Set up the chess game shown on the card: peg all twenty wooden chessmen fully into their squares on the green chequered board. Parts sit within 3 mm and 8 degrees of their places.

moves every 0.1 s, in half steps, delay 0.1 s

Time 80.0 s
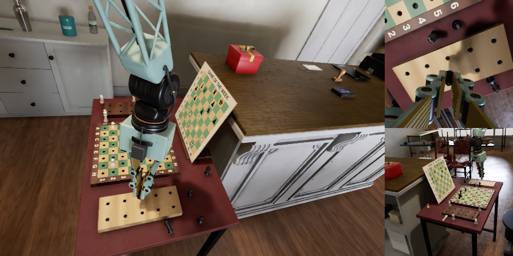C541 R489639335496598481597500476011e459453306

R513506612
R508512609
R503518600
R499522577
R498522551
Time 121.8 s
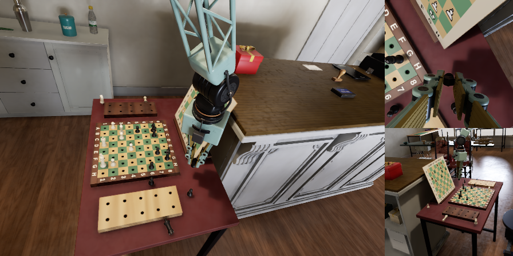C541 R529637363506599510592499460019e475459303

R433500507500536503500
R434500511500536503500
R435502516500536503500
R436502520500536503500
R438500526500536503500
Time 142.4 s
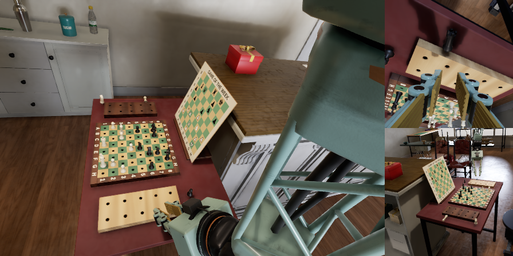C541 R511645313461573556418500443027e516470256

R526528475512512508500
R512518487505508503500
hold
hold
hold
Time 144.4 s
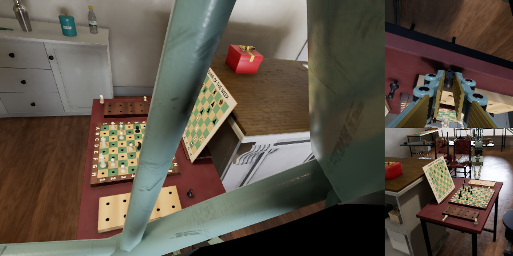C541 R516659308463567565414500450016e531486251

R501490502499500498493
R501470502
R497442505496500498500
R493418516492500496504
R484412534485500492500
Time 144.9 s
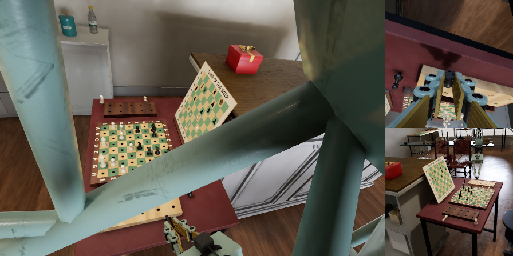C541 R516648309464569563413500450016e520474252

R480424548480500488500
R477440556476500487500
R478458561474498485500
R476468562474498485500
R479478562474500485500
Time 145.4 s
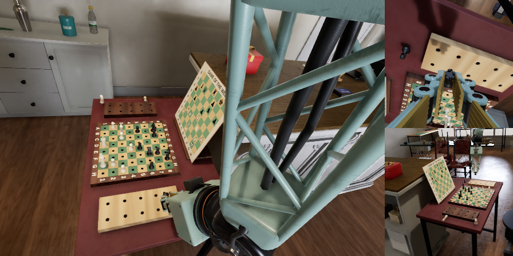C541 R510633324474585545414500449016e489453267

R479482559476502484500
R482488559476502484500
R485490557476500484500
R485494554477500485500
R485496554478500487500
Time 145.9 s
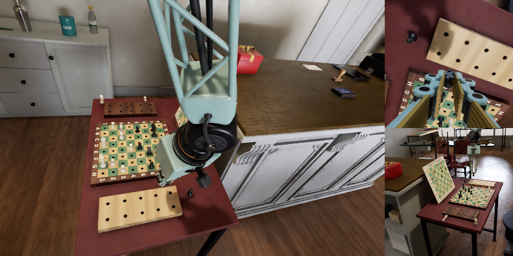C541 R506630338485596525414500450016e473447279

R485498554478500487500
R487498553477500485500
R488500554477502485500
R488500557476502484500
R487502563473500483500
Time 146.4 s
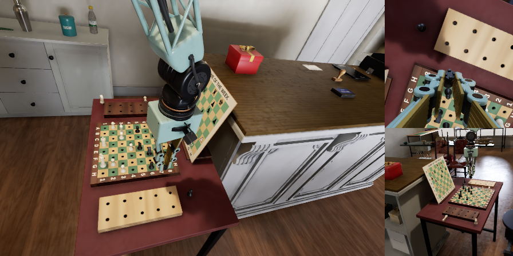C541 R502630354498600502413500450016e460449298

R488500570472500482500
R489502574469500479500
R491500576468500477500
R491500576468500477500
R492502575468500480500
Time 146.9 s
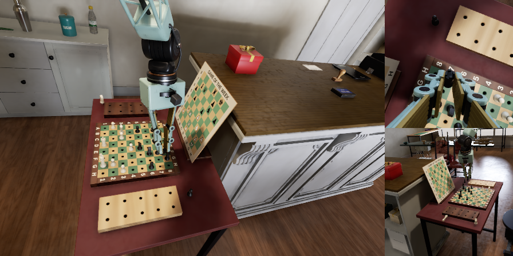C541 R499629371514596477413500450016e453458318

R493502576468500480500
R495504578468500480500
R495502575466498479500
R497504571468498480500
R497504562470498480500
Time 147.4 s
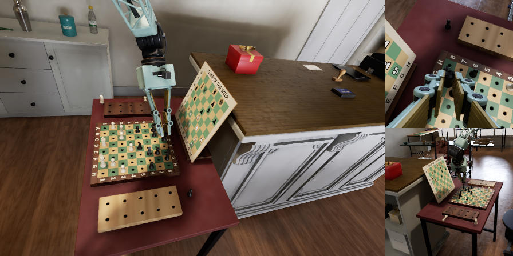C541 R498629393530580448413500450016e445486351

R500504547477498485500
R500502528487500490500
R501502510
R500502500
R500502497500498500500
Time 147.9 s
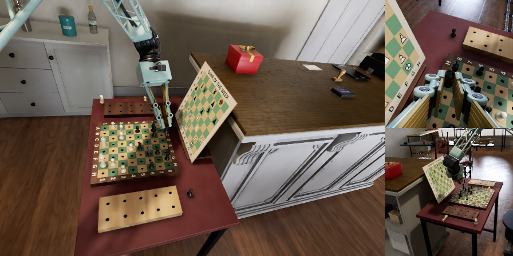C541 R498629401536571439413501450016e442498361

hold
R500502500498500501500
R500500500
hold
R500506500
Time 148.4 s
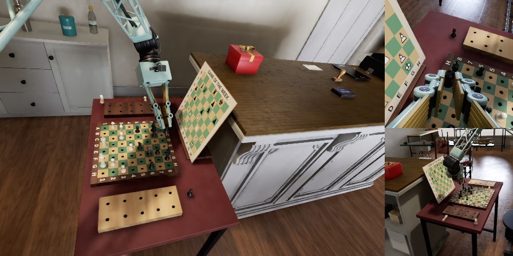C541 R498629400536571439414500450016e442498361

R501520502
R500538500
R500558500
R500568500
R500568500500500500500
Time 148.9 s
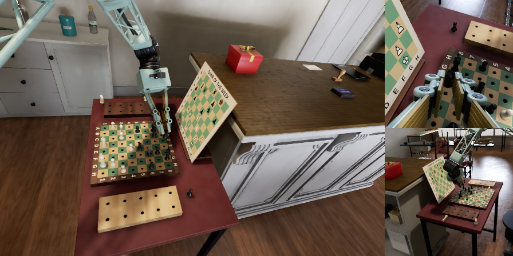C541 R498638400535571439413500450016e443503364

R500556500
R500540500
R500526500
R500522500
R500522500
